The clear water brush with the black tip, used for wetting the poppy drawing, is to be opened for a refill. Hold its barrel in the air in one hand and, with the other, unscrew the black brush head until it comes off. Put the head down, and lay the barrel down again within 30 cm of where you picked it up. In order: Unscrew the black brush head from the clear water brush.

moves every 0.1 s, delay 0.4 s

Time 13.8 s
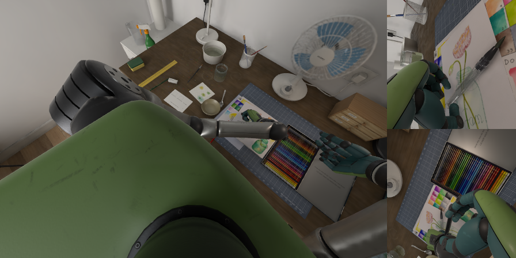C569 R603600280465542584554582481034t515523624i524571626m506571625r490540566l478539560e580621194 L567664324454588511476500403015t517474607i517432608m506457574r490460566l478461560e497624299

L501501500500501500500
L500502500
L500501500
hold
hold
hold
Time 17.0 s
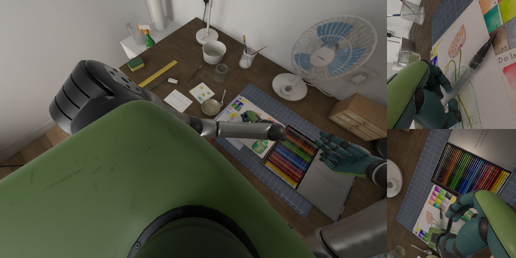C569 R603600280465542584554582481034t515523624i524571626m506571625r490540566l478539560e580621194 L567665324454588511475500403003t518467606i518442608m506456569r490460561l479461555e497624299

Lm500499498l500499499
hold
Lr499499499
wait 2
L500495500t500494497i501508496r500499500
L500489500t500490495i502511494
L500480500r500499499l500500499
L500472501500500499500m500500499
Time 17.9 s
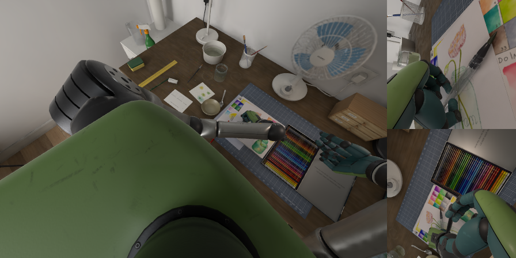C569 R603600280465542584554582481034t515523624i524571626m506571625r490540566l478539560e580621194 L567665324454588511475500403003t518467606i518442608m506455564r490459558l479459552e497624299

L502463501501503497500t501490495r500499498l500499499e500500498
L504460501501507494500e498503493
L507468500502510491500e493504497
L509479500503512489500
L509485500503513488500
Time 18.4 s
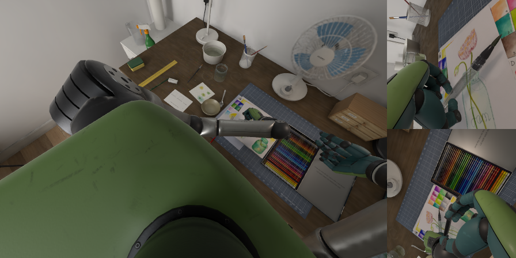C569 R603600280465542584554582481034t515523624i524571626m506571625r490540566l478539560e580621194 L567654324456589512475501403003t518467607i518442608m506455564r490458557l478459551e497623300

L509485500502513488500
L509485500502513488500
L509486500503513488500
L508486501503514487500
L508486501502514487500
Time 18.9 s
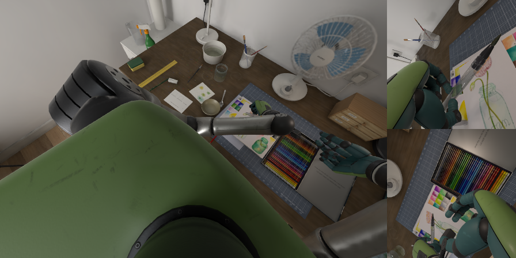C569 R603599280465542584554582481034t515523624i524571626m506571625r490540566l478539560e580621194 L572641325477595523456511411003t518467607i518442608m506456563r490457556l478458551e491625301

L509486501502513487500
L509487500502513488500
L508487501502513488500e481497517
L508486501502513487500
L509486501502513487500
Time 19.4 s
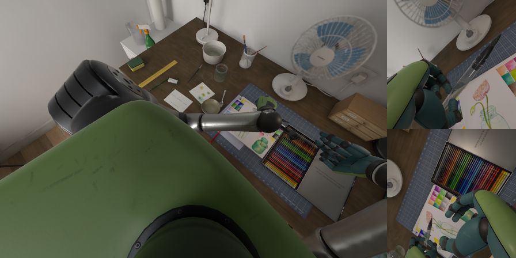C569 R603599280465542584554582481034t515523624i524571626m506571625r490540566l478539560e580621194 L578633325506595530439527425003t518467607i518442608m506456563r490457556l478458551e481626307

L508488501502512488500
L505493501502508493500
hold
L501500500500500499500
hold
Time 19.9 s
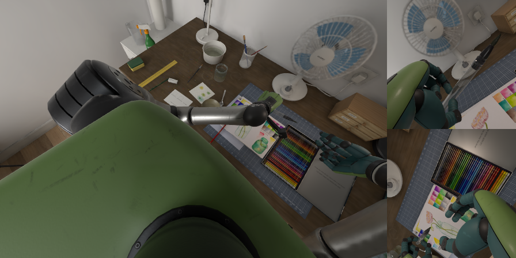C569 R603600280465542584554582481034t515523624i524571626m506571625r490540566l478539560e580621194 L584625326534590529431544443003t518467607i518442608m506456563r490457556l478458551e471625315

hold
R496506510e506497495 L501500500499502499500
R491512522e512493491 L502500501499504498500
R487516530e509495498 L503501502500505497500
R485519534e499501511 L503501501500505497500
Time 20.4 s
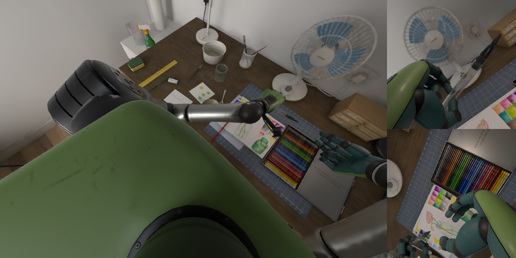C569 R603600280465542584554582481034t515523624i524571626m506571625r490540566l478539560e580621194 L586624326539588528430548447003t518467607i518442608m506456563r490457556l478458551e470625316

R484519534e492505518 L502500501
R486517532
R490512524
R493508516
R495507512 L500500499
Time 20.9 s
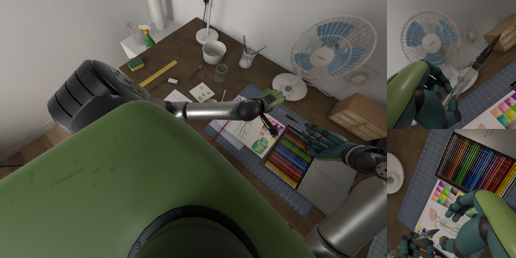C569 R597607294465542583554582481034t515523624i524571626m506571625r490540566l478539560e582620196 L587624326544586525429551452003t518467607i518442608m506456563r490457556l478458551e468623318

R495506511
R497503506
hold
R500500500 L500500500
hold
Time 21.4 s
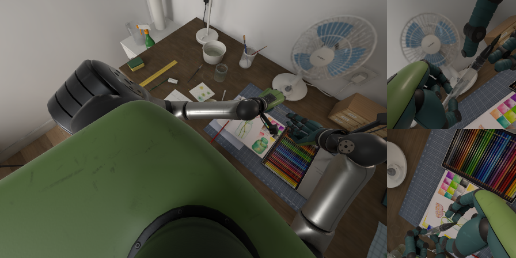C569 R592613305465542583554582481034t515523624i524571626m506571625r490540566l478539560e579622203 L587624326545586525429551452003t518467607i518442608m506456563r490457556l478458551e468624318

R500500500t500503500i500497500m500497500
R502499499t500506500i500495500m500495500
R503498499i500495500
R502498499t500505500i500494500m500495500
Rt500505500i500494500m500495500
Ri500494500m500495500
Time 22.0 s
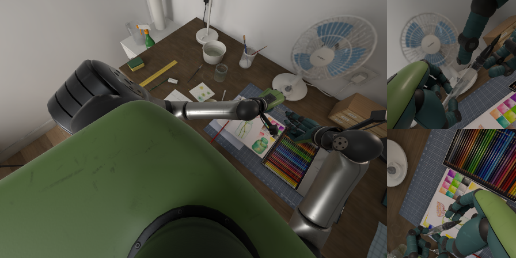C569 R592613306465542584554582481029t515525624i524569626m506569625r490540566l478539560e579622203 L587624326545586525429551452003t518467607i518442608m506456563r490457556l478458551e468624318

Rt500504500i500494500m500495500
Rt500505500i500494500m500495500
Rm500495500
Rt500501500i500498500m500499500
Rt501506498i499496499m500497499r500500499l501500499
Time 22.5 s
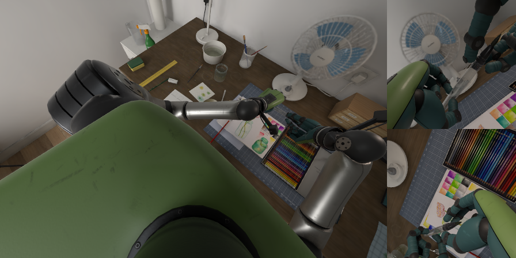C569 R593613305465542584554582481014t515532624i524560626m506562625r490540566l478539560e579621203 L587624326545586525429551452003t518467607i518442608m506456563r490457556l478458551e468624318

Rt501509497i499495498m500497498r500500497l501500497
R500500500501499497500t501507497
R500500500508491481500t501508498i499495498r500500497
R500500499515482464500t501509497i499494498m500496498r500500497l501501497 Lt500489494i502510495m500499499
R499501498517478456500t500511497e504498447
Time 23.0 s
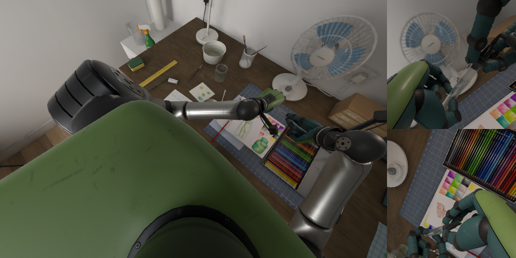C569 R593613305465542584554582481006t515536624i524556626m506557625r490540565l479539559e579621203 L587624326545586525429551452003t518467607i518442608m506456563r490457556l478458551e468624318

R499501499518478455500t500512496i499493497m500495498r500500497e505493447
R499500499519477454500t499513495i498491497r500500497l500500498
R499500499519477454500t498513495i498490496m500495498l500500498
R500501499519477454500t496514495i497489496r500501497l500500498
R500501499520476454500t496513495m500495498l500501498
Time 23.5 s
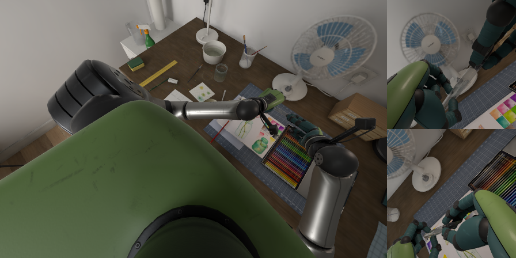C569 R593613306465543583591536519003t517538624i524556626m506556624r490540561l479540555e581620183 L587624326545586525429551452003t518467607i519443608m506455562r490457556l478458551e468624318

R500500499519477455500
R500500499519477455500i498492497r500501499
R501501499519477455500e520486508
R501501499519477456500
R500500500518477455500t501513496i499494498m500492497r499501499l500501499
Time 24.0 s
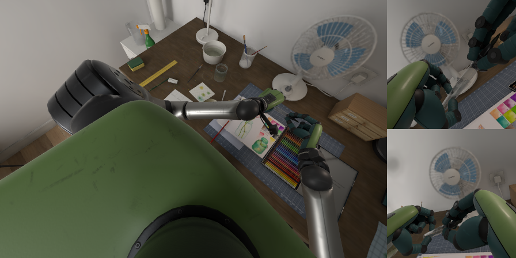C569 R593613305466543583566448554003t515538624i524555625m506557625r490541557l479541552e588612168 L587624326545586524429551451003t518467607i519443608m506455562r490457556l478458551e468624318

R501500500518477455500
R502500500518477455500
R501499501518477456500t501511496i498495498m500494497r500501499
R501499501518477456500t501509497i499496498m500495497
R501499501517477455500t501507498i499497499r500501500
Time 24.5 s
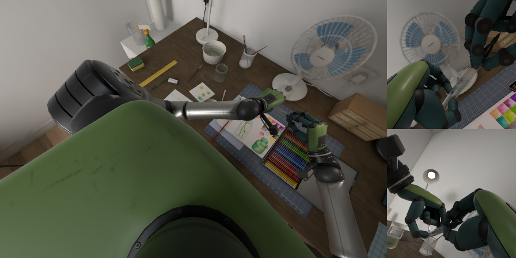C569 R593614305466542584478410537003t514538624i524554625m506557625r490542556l478542551e599605177 L587624326545586525429551452003t518467607i519443608m506455562r490457556l478458551e468624318

R501498502517477455500t501507498m499496498
R501497502518477455500m499495498
R500498501518477455500t501508497
R500498500518478455500t500506498
R500498500518478455500t500507497
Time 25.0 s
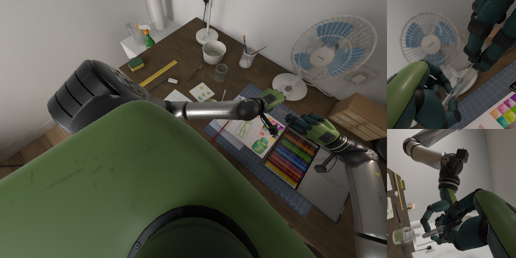C569 R593614305465542584411457485004t515537624i524555625m506558625r490543556l478542551e608596192 L587624326545586525429551452003t517467607i519443608m506455562r490457556l478458551e468624318

R499499500517478455500t500509497i498495498m500495498
R499499501517477454500t500510497
R500499500517478456500t501512496i498493497m500493497
R500499500518478456500t501513495
R499499500518478455500m500492496
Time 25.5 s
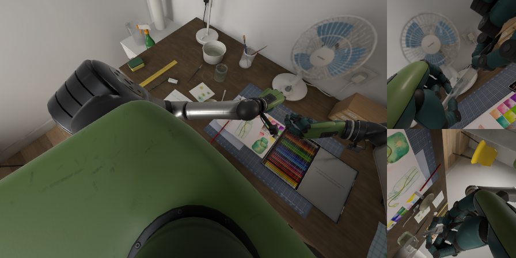C569 R593613305465542584428546448004t515537624i524555625m506557625r490543556l478542551e615584197 L587624326545586524429551452003t517467607i519443608m506455562r490457556l478458551e468624318

R499499500518478455500t501513496
R500500499517479456500
R500500499518478455500t501514495i498493497
R500499500518478455500
R500500500519478455500t500513496i499494498m500493497
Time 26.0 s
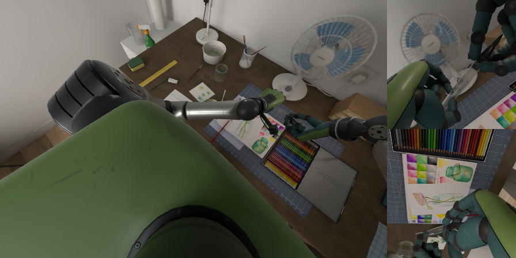C569 R593613305464542583513591460003t515538624i524554625m506557625r490543556l478542551e618577193 L587624326545586524429551452003t517467607i519442608m506455562r490457556l478458551e468623318

R500500499517480459500t500512496
R499500499511488475500t500511496
Ri498495498m500493497
R500501500501500499500t500507498i499497499m500495498 Lt502489494
R501500500t500505498i499498499m500496498
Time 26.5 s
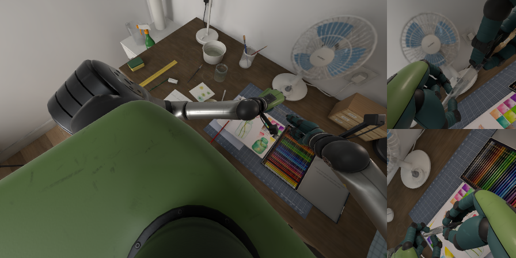C569 R593613305464543583585553509003t515538624i524554625m506557625r490543556l478542551e617579183 L587624326545586524429551452003t517466607i519442608m506455562r490457556l478458551e468623318

Rt500503499m500497499
Rt500502500i500499500m500499500
Rt500501500i500501500m500501500
Rt500499500m500502500
Ri500502500m500502500
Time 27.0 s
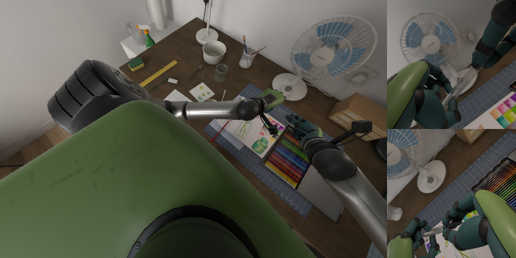C569 R593613305465543583588545514004t515537624i524555625m506557625r490543556l478542551e616580182 L587624326545586524429551452003t518467607i519443608m506455562r490457556l478458551e468624318

Rt500497500i500502500m500503500
Rt500494500i500507500m500506500r500499501l500499501
Rt500489500i501514500m500513500r500500503
Rt500488500i499517499m500516499r500498506l501498505
Ri499510500m500508500r500499504l501499504
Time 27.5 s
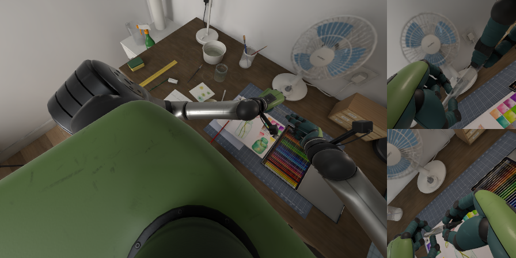C569 R593613305465542583588545514008t515535624i524557626m506560625r490543556l478542551e616580182 L587624326545586524429551452003t518466606i519443608m506455562r490457556l478458551e468624318

Ri499503500m500501500r500498506l501499506
Rr500499505l500499504
R500500500499502503500r500499503l500499504
R500500501493510519500r500500502
R501500501486518536500e506489518
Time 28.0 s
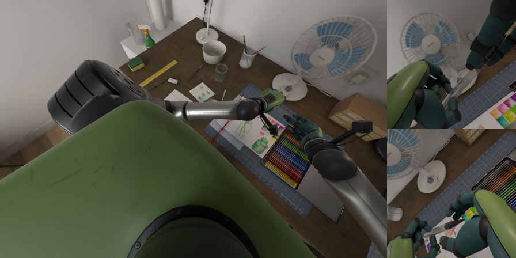C569 R593613305465542583588545514036t514522624i524573625m506574625r490541562l479540556e616580182 L587624326545586525429551452003t518466606i519443608m506455562r490457556l478458551e468624318

R501499501482521543500
R500499500481522545500
R500499500481522546500
R501500501482522545500
R501500501481522546500
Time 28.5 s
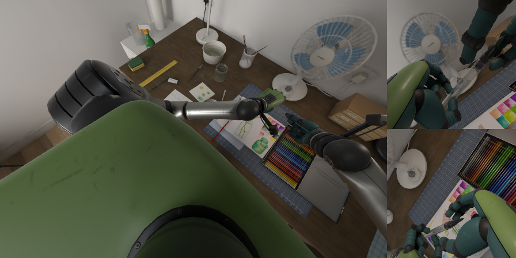C569 R593613305465542584560579485036t514522624i524572625m506572625r490540566l478539560e618577188 L587624326544586525429551452002t518466606i519443608m506455562r490457556l478458551e468624318

R501501500481522546500
R501501500482522546500
R501501500482522545500
R501501500482523545500
R501501500482523545500
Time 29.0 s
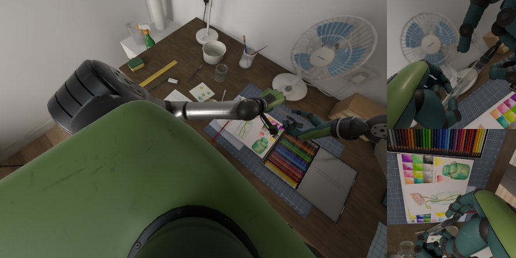C569 R593613305465543583470579447036t514522624i524572625m506572625r490540566l478539560e617579196 L587624326545586525429551452003t518466606i519443608m506455562r490457556l478458551e468624318

R500501499482522545500
R500501499483522545500
R500501499483523545500
R500502499482523545500
R500502499482523545500
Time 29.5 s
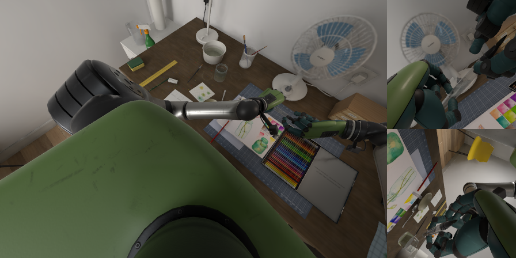C569 R593613305465543583409505459036t514522624i524572625m506572625r490540566l478539560e612589197 L587624326545586525429551452003t518466606i519442608m506455562r490457556l478458551e468624318

R500502499482523545500
R499501499482523545500
R499501499482523545500
R499500499483523544500
R498500499482523544500
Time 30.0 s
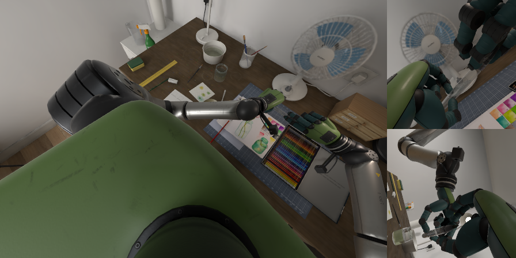C569 R594613305465543583434426510036t514522624i524572625m506572625r490540566l478539560e604601186 L587624326545586524429551452003t518466606i519442608m506455562r490457556l478458551e468624318

R498500500482523545500
R498500500482523544500
R498500500482523544500
R498500499482523544500
R498499499481523545500
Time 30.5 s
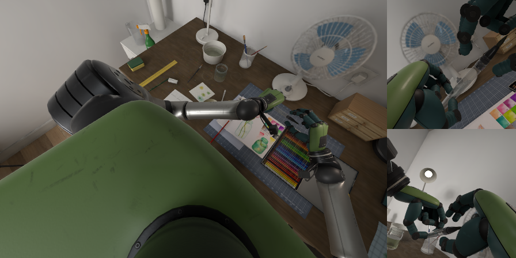C569 R593613305464542583521417551036t514522624i524572625m506572625r490540566l478539560e594607171 L587624326545586524429551452003t518466606i519442608m506455562r490457556l478458551e468624318

R498499500481523544500e480520517
R498499501481523544500
R499499501481522544500
R500498500481522544500e495511546
R500498501481522545500e499506551
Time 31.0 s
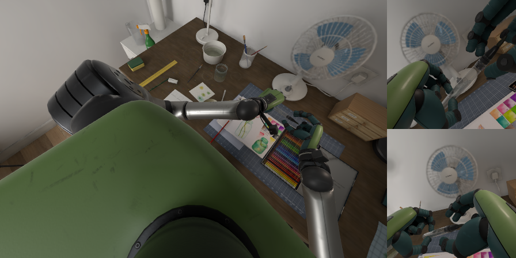C569 R593613305465542584589487544036t514522624i524572625m506572625r490540566l478539560e583616171 L587624326545586524429551452003t518466606i519442608m506455562r490457556l478458551e468624318

R500498501481522545500e499503555
R500499501482521542500e498499552
R499499501489513525500
R500498501
hold
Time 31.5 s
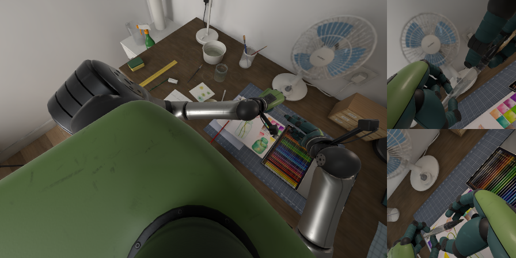C569 R593613305465541584572569496036t514522624i524572625m506572625r490540566l478539560e579622195 L587624326544586525429551452003t518466606i519442608m506455562r490457556l478458551e468624318

hold
hold
R500500500
R501501500t501505500i500495500m500495500
R502504499
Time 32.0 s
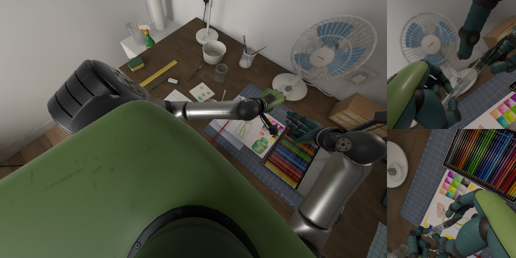C569 R593613305465542584554582481036t514522624i524572625m506572625r490540566l478539560e578622203 L587624326545586525429551452003t518466606i519442608m506455562r490457556l478458551e468624318

R503504499i500495500
Rt500504500i500495500m500495500
Rt500504500i500495500
Ri500495500m500495500
Rt500504500i500495500m500495500
Rt500504500i500495500m500495500
Rt500504500i500495500m500495500
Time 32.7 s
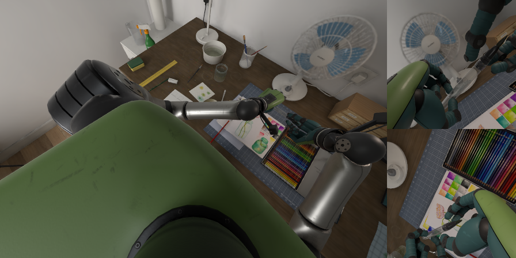C569 R594614305465542584554582481023t515527624i524565625m506566625r490540566l478539560e578622202 L587624326545586525429551452003t518466606i519442608m506455562r490457556l478458551e468624318

Rt500504500i500496500m500495500
R499499500t500504500
R498497501t500501500m501500500
R497496501504495490500t500506498i499496498m500498498r500500499l501500499
R498498500511486472500t501512496i499493498m500495497r500500497l501500497
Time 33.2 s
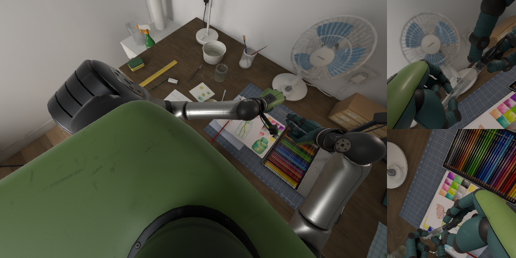C569 R594614305465542584554582481010t515533624i524558626m506558625r490540566l478539560e578622202 L587624326545586525429551452003t518466606i519442608m506455562r490457556l478458551e468624318

R499500499516480459500t501516494i498492497m499492496
R500500499518477455500r500500497e504496446
R499500499519477454500i498492497m500492497r500500497l501500497e505491447
R499501499519477454500e506488452
R499501499519477454500r500500497e510484460
